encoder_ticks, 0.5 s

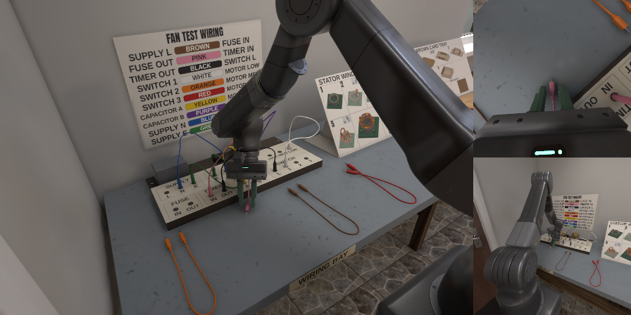R joints -17 57 72 19 64 45, 560 156 844, -28 22 -93, 62 79 0, 24. Torso joints 480. Base. Camera 29 431 1335, 78 -38 -49, -48 -88 -9
1856,2696,2871,2266,2778,2555,24,480,0,0,2048

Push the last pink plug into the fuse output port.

1857,2696,2871,2266,2778,2555,0,480,0,0,2048
